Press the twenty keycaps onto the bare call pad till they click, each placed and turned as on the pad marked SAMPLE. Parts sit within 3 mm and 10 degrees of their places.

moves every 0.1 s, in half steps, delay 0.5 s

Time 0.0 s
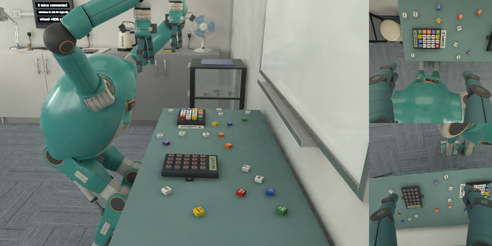C520 R469548534500600500511500599126t500425646i512574647m488574647e410524503 L494543608500600500489500401126t500575645i512426647m488426647e493519674

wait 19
B500499500
B501496500
B502492500
B503488500
B504485499
B504481499
B505478500
B506475500
B507472499
B507469499
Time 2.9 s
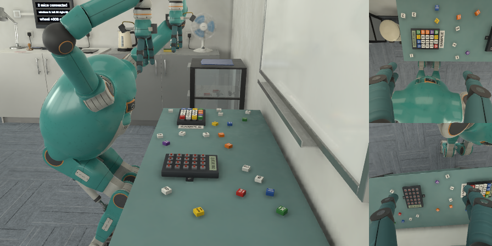C520 R470548530500600500511500599126t500425646i512574647m488574647e411524498 L494543604500600500489500401126t500575645i512426647m488426647e494519669

B507467499
B508466499
B509465499
B509463499
B509462499
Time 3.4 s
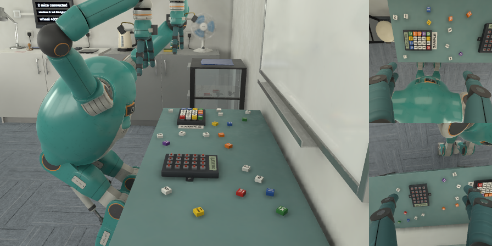C520 R471548518500600500511500599126t500425646i512574647m488574647e412524487 L496543592500600500488500401126t500575645i512426647m488426647e495519658

B509461499
B509462499
B509463499
B508463499
B508464500
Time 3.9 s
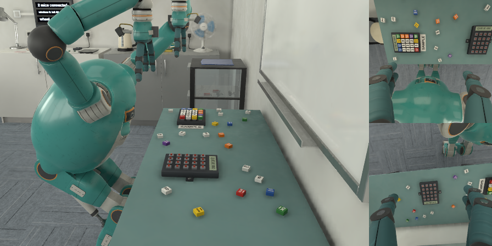C520 R473548496500600500512500599126t500425646i512574647m488574647e414524463 L498543570500600500488500401126t500575645i512426647m488426647e498519634

B508466500
B508468499
B507470499
B506473499
B505476499
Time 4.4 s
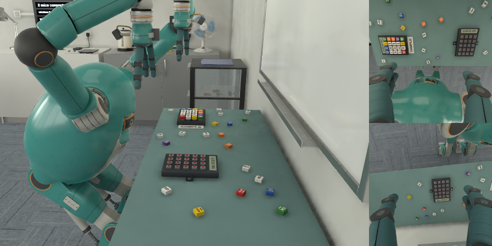C520 R475548477500600500512500599126t500425646i512574647m488574647e416524446 L501543550500600500488500401126t500575645i512426647m488426647e500519617

B505479500
B505482500
B504485500
B502489499
B501493500
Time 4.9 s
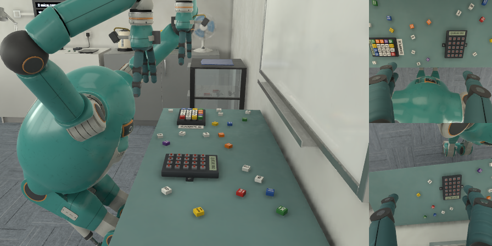C520 R477548459500600501512500599126t500425646i512574647m488574647e417524429 L502543532500600500487500401126t500575645i512426647m488426647e502519599

hold
hold
hold
hold
hold
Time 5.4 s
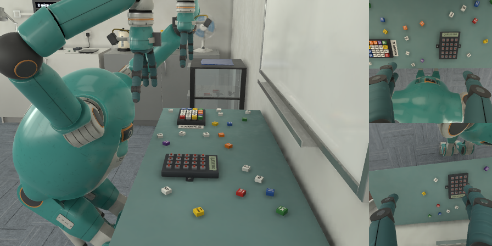C520 R478548449500600501512499599126t500425646i512574647m488574647e418524419 L503543522500600500487500401126t500575645i512426647m488426647e503519589

hold
hold
R498500492 L504500507t500493500i500507500m500507500
R497500478 L508500519t500488500i500512500m500512500
R496500446e488516484 L520500547t500489500i500511500m500511500e502504545
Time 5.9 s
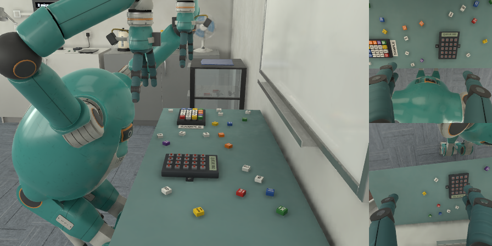C520 R478548449500600500512500599126t500425646i512574647m488574647e418524419 L503543522500600500487500401126t500575645i512426647m488426647e503519589

R493500413e469510497 L531500577500498500500t500495501i500504501m500504501e496502575
R490500390e457500509 L535500603t500502500i500501500m500501500e486502597
R489498373e462496514 L534504618500498500500t500501499i500501499m500501499e476504607
R487498366e476494513 L531514624500496500500t500498499i500502499m500502499e473516612
R487500366e492492510 L525532626t500493501i500504501m500504501e473530612
R490500379498500500500e507494505 L519562627502498500500t500482502i500513502m500513502e471550619
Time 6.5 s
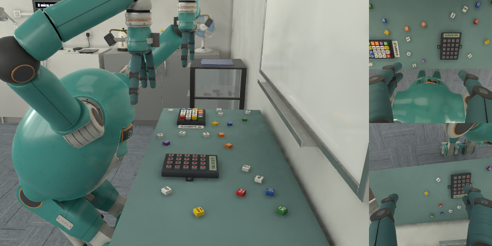C520 R477548442500600501512499599126t500425646i512574647m488574647e417526416 L506543527500600500487500401110t500564646i512437647m488437647e504520594

R492500397e515494501 L512592628502498500500t500500499i500499500m500499500e466568624
R493500432e515496501 L506620630t500505499i500496499m500496499e452584627
R497500466e508496500 L497636629500496502500e432590621
R499500486 L490638625
L484628616
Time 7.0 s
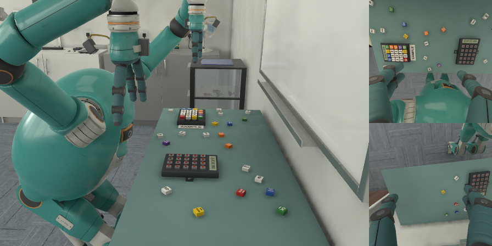C520 R474548409500600502512498599126t500425646i512574647m488574647e410526419 L514546559500600499490499401105t500562646i512440647m488440647e498524623

L485604591502498500500
L487574562
L495542532
L498520511
L500506502
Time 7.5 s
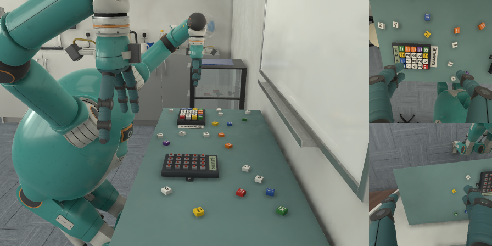C520 R473548393500600501512499599126t500425646i512574647m488574647e412525418 L515578594500600499492499400105t500562646i512440647m488440647e482546656

hold
L500500500
hold
hold
L502500491500502500500t500495500i500504500m500504500
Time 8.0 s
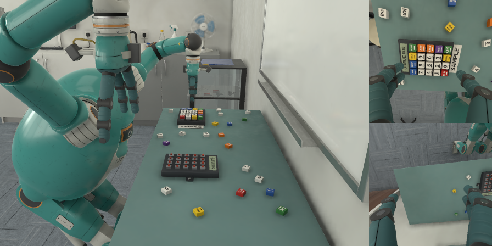C520 R473548393500600501512499599126t500425646i512574647m488574647e412525418 L513596609500600500493500400105t500562646i512439647m488439647e467556666

L507500478500506500500t500488500i500512500m500512500
L515500446500514500500
L524500413500524500500t500492500i500511500m500511500
L531506387500530500500t500496499i500512494m500512494e599462438
L536518372500532500500t500496500i500512491m500512491
L535546370500534498500t500494498i500513485m500513485
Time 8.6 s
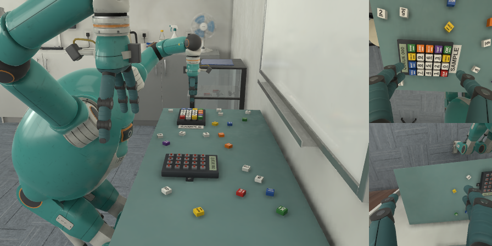C520 R473548393500600500512500599126t500425646i512574647m488574647e412525418 L513597607500600500491500400096t500557646i512444647m488444647e469555665

L532578376498532498500t500492494i500511489m500511489
L526592402498526500500t500491490i500505493m500505493e579514421
L519588435500520498500t500490488i500503498m500503498e555520443
L511564465t500489489i500503499m500503499e531518471
L504536489498504498500t500492495i500501500m500501500
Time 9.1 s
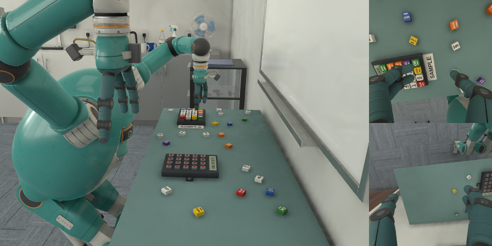C520 R473548393500600500512500599126t500425646i512574647m488574647e412525418 L521602577500600501464501407065t500547645i512465637m488465637e496547647

L500514500t500499504i500505499m500505499
Lt500506504i500501500m500501500
L500500500t500500498
Lt500497495
hold
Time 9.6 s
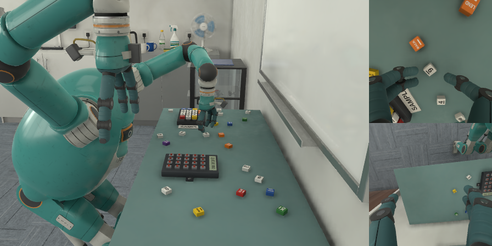C520 R473548393500600500512500599126t500425646i512574647m488574647e412525418 L525620560500600501451501413042t500531631i512472631m488472631e509551633

hold
L498510498500502500500t500495500i500504500m500504500
L496520499t500494500i500505500m500505500
L498520498500502500500i500505500m500505500
L500514500t500497500i500505500m500505500
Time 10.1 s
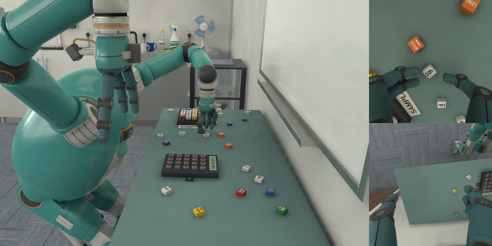C520 R473548393500600500512500599126t500425646i512574647m488574647e412525418 L525621560500600500450500413040t500530630i512473630m488473630e509552633

L500508500t500498500i500505500m500505500
Lt500498500i500505500m500505500
Lt500497500i500505500m500505500
Lt500496500i500505500m500505500
Lt500496500i500505500m500505500
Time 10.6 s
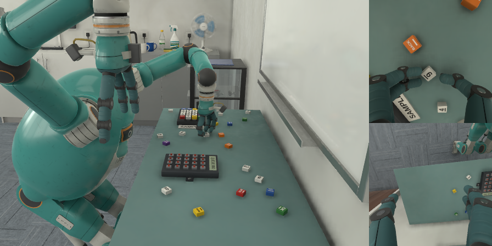C520 R473548393500600500512500599126t500425646i512574647m488574647e412525418 L525625560500600500449500414028t500524630i512479630m488479630e510553633

Lt500498500i500505500m500505500
Lt500498498i500502499m500502499
Lt500493495i500505496m500505496
Lt500488492i500508494m500508494
L500492500t500490495i500507496m500507496
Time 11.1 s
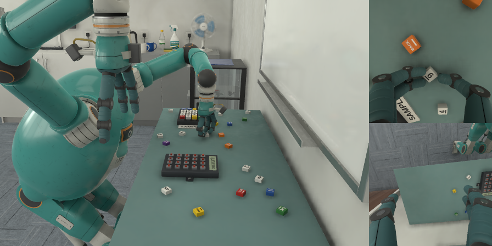C520 R473548393500600500512500599126t500425646i512574647m488574647e412525418 L525625560500600500449500414018t500520630i512485631m488485631e510553633

L497478497500498500500t500492496i500506497m500506497
L493454479500488500500t500493496i500505497m500505497
L489436457500476500500t500494497
L480444425500462500500i500504498m500504498e520460434
R500500500 L471462396500448500500t500495497e529458406
L468480380500442500500e530466385
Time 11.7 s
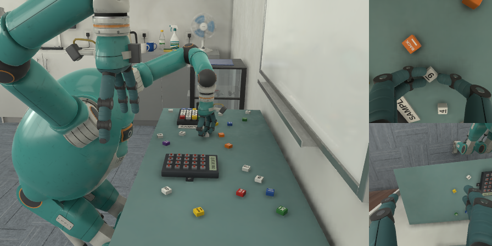C520 R473548393500600500512500599126t500425646i512574647m488574647e412525418 L525624560500600500449500414018t500520630i512485631m488485631e510553633

L467494374500440500500t500495498e524474376
L464500373498438500500t500496498e515480372
L464500373498438500500i500503498m500503498e503482374
L465500375498438500500e491482373
L465502377498438498500
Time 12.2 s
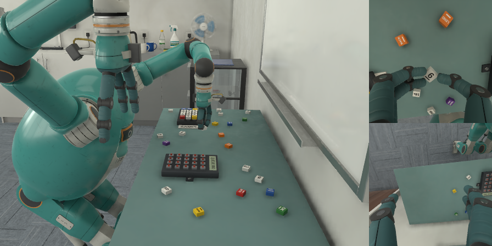C520 R473548393500600500512500599126t500425646i512574647m488574647e412525418 L520612545500600500475500403018t500520629i512485630m488485630e514545619

L467504386498442498500
L474508407498450500500
L483510440498466500500
L493508469498482498500
L497504488
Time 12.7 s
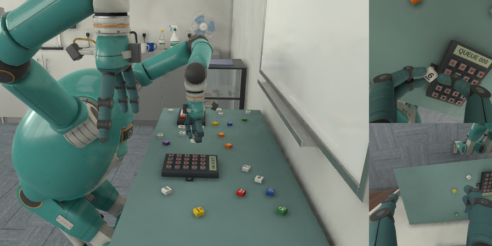C520 R473548393500600500512500599126t500425646i512574647m488574647e412525418 L509611507500600501538501407018t500520630i512485630m488485630e515538577

Li500503499
hold
Lm500503499
hold
hold
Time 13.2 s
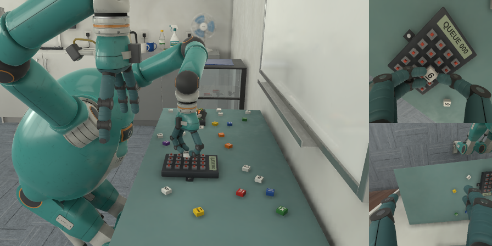C520 R473548393500600500512500599126t500425646i512574647m488574647e412525418 L504613489500600500566500425018t500520630i512485630m488485630e511539562

L500514502
L499528504500502500500
L498526502
L500516500
hold
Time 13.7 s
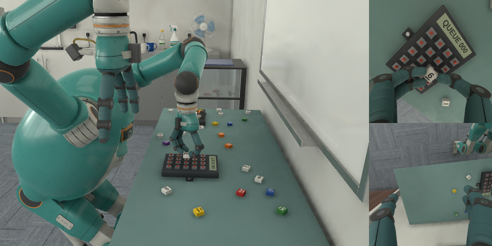C520 R473548393500600500512500599126t500425646i512574647m488574647e412525418 L504613489500600499566499425018t500520629i512485630m488485630e511539562

hold
hold
hold
hold
L502500502
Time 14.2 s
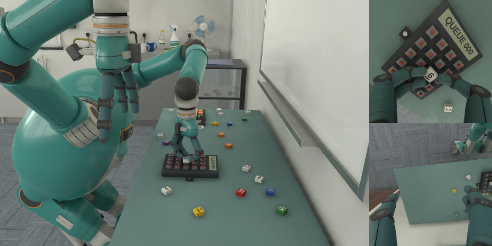C520 R473548393500600500512500599126t500425646i512574647m488574647e412525418 L504618489500600499565499424018t500520629i512485630m488485630e512541562

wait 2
Lt500498499i500502499m500502499
Lt500499500i500501500m500501500
L500496502t500502500i500498500m500498500
L498492502
L498492500
Lt500498500i500498500m500498500
hold
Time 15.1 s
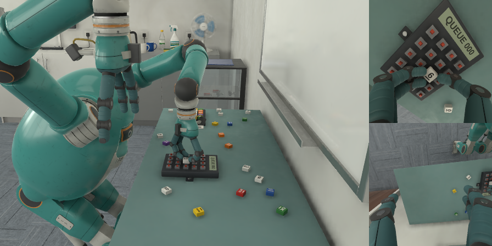C520 R473548393500600500512500599126t500425646i512574647m488574647e412525418 L504618489500600499565499424018t500520629i512485630m488485630e512541562

hold
hold
Lt500499500
hold
L498500500
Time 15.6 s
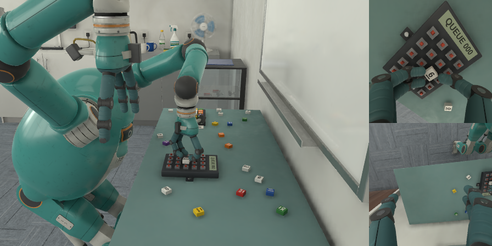C520 R473548393500600500512500599126t500425646i512574647m488574647e412525418 L504617489500600499565499424021t500521630i512483631m488483631e512541562

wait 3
Lt500495500i500505500m500505500
hold
Li500505500m500505500
Lt500497500i500504500m500504500
Lt500500499i500501499m500501499
Lt500496497i500504498m500504498
Lt500500499i500501500m500501500
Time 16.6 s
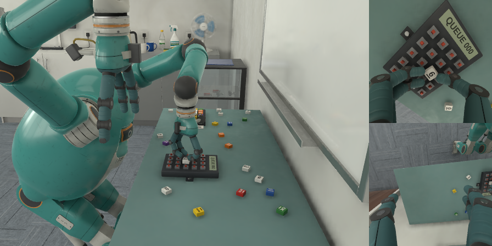C520 R473548393500600500512500599126t500425646i512574647m488574647e412525418 L504617489500600499565499424018t500518630i512483631m488483631e512541562

Lt500497499i500503499m500503499
Lt500500502i500499501m500500501
Lt500498500i500501500m500501500
L500504500t500500501i500499501m500499501
L500510500
L500518500
L500522500
L500526500t500501501i500499501
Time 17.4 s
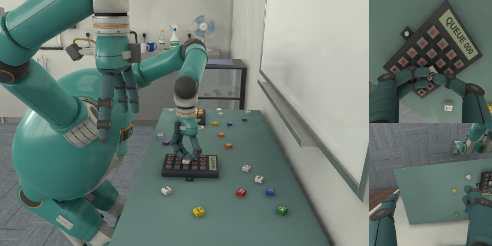C520 R473548393500600500512500599126t500425646i512574647m488574647e412525418 L504617489500600499565499424004t500512629i512490630m488490630e512541562

Lt500501502m500499502
L500522500502502502500t500500501m500499501
Lt500498501i500501501m500501501
Lt500497499i500503500m500503500
L500514500t500499500i500501500m500501500
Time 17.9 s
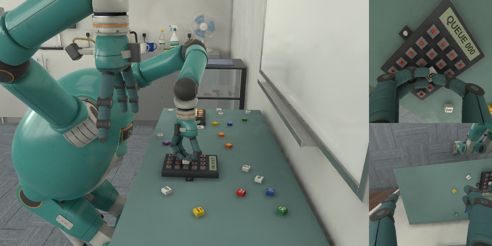C520 R473548393500600500512500599126t500425646i512574647m488574647e412525418 L504618489501600499565499424004t500511628i512490629m488490629e513541562

L500498500t500507503i500493502m500493502
L503486503t500516505i500486503m500486503
L506482511500498500500t500518503i500483502m500483502e496484511
L515484532500496500500
L531484559500494500500
L547486584500492500500
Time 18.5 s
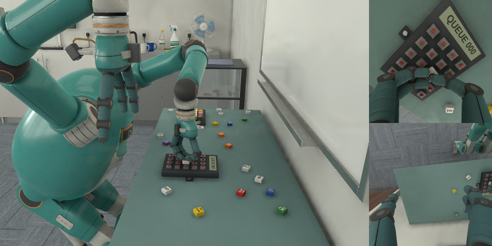C520 R473548393500600500512500599126t500425646i512574647m488574647e412525418 L503619489500600500565500424001t500509626i512491628m488491628e513542562

L553494601500492500500
L557498610500492500500
L559500612502490500500e505500607
L559500612502490502500e496502605
L559500612500492502500e490506605
